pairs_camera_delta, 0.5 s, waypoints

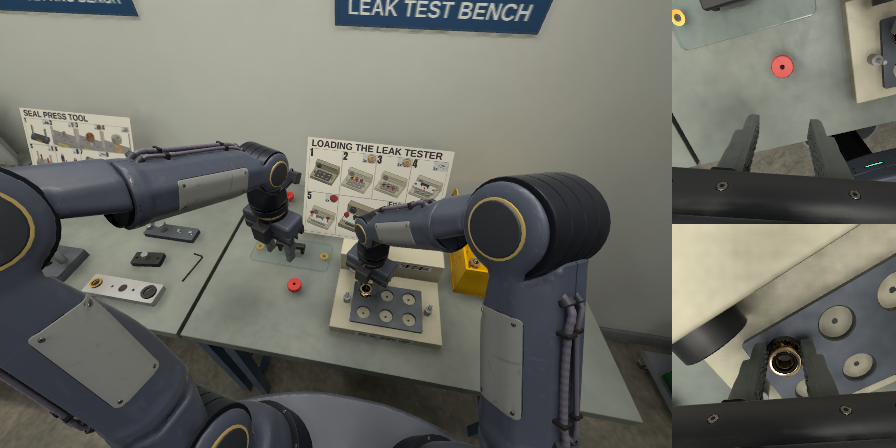R 82 161 728, 0 69 72, 81 42 -41, 30. L -122 59 619, 0 68 74, 86 37 -34, 44. Base. Camera 702, 0 -68 -73

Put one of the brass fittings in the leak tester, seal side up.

R: position x=+0 y=+4 z=+6 grip=+14 | L: position x=+0 y=+0 z=+0 | base forward=+0 left=+0 turn_left=+0.0
